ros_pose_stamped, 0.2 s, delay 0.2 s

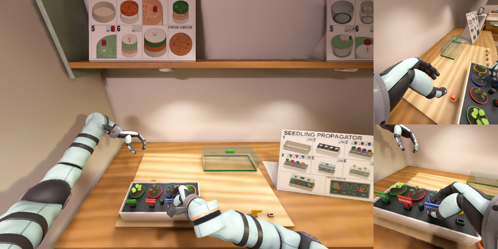R 383 63 113, 7 64 -76, 99 -11 0, 15, tips 12 26 104, 18 53 105, 4 54 105. L 566 226 200, -48 -45 -76, -76 64 10, 32, tips 12 -17 104, 18 -61 105, 4 -62 105. Base. Camera 122 1 596, 86 0 -51, 0 -100 0
right_pose: {position: {x: 0.3830, y: 0.0630, z: 0.1126}, orientation: {x: -0.699, y: -0.626, z: -0.257, w: 0.231}}
right_gripper: {position: 0.0152}
right_thumb: {thumb_x: 0.0125, thumb_y: 0.0256, thumb_z: 0.1044}
right_index: {index_x: 0.0178, index_y: 0.0525, index_z: 0.1053}
right_middle: {middle_x: 0.0037, middle_y: 0.0543, middle_z: 0.1050}
left_pose: {position: {x: 0.5662, y: 0.2262, z: 0.1999}, orientation: {x: 0.413, y: -0.841, z: 0.102, w: 0.334}}
left_gripper: {position: 0.0322}
left_thumb: {thumb_x: 0.0124, thumb_y: -0.0167, thumb_z: 0.1039}
left_index: {index_x: 0.0177, index_y: -0.0614, index_z: 0.1053}
left_middle: {middle_x: 0.0036, middle_y: -0.0616, middle_z: 0.1049}
base: {forward: 0.0000, left: 0.0000, turn_left: 0.000}

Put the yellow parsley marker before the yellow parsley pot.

right_pose: {position: {x: 0.3831, y: 0.0613, z: 0.1162}, orientation: {x: -0.699, y: -0.626, z: -0.257, w: 0.231}}
right_gripper: {position: 0.0220}
right_thumb: {thumb_x: 0.0125, thumb_y: 0.0215, thumb_z: 0.1043}
right_index: {index_x: 0.0179, index_y: 0.0567, index_z: 0.1053}
right_middle: {middle_x: 0.0037, middle_y: 0.0573, middle_z: 0.1050}
left_gripper: {position: 0.0323}
left_thumb: {thumb_x: 0.0123, thumb_y: -0.0165, thumb_z: 0.1040}
left_index: {index_x: 0.0177, index_y: -0.0609, index_z: 0.1052}
left_middle: {middle_x: 0.0036, middle_y: -0.0621, middle_z: 0.1050}
